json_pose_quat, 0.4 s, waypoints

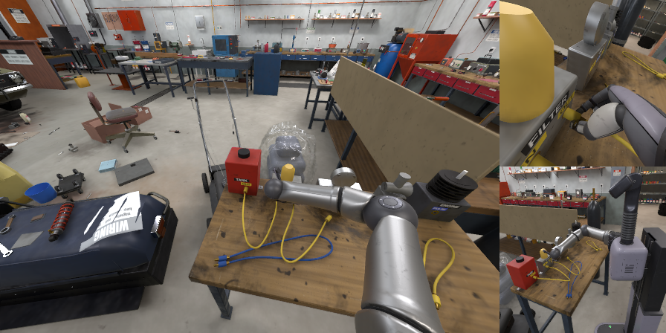R 547 -305 55, 53 -15 -83, -40 -91 -9, 3, tips 11 29 104, 13 51 106, 6 37 53, -8 36 47. Base. Camera 130 -21 614, 75 -17 -64, -22 -98 0
{"arm": {"position": [0.547, -0.305, 0.055], "rotation": [0.019, 0.934, -0.207, 0.290], "gripper": 0.003, "thumb": [0.011, 0.029, 0.104], "index": [0.013, 0.051, 0.106], "middle": [0.006, 0.037, 0.053], "ring": [-0.008, 0.036, 0.047]}, "base": [0.000, 0.000, 0.000]}

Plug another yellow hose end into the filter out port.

{"arm": {"position": [0.555, -0.305, 0.057], "rotation": [-0.133, 0.906, -0.243, 0.321], "gripper": 0.000, "thumb": [0.017, 0.056, 0.091], "index": [0.019, 0.022, 0.090], "ring": [-0.008, 0.035, 0.047]}, "base": [0.000, 0.000, 0.001]}
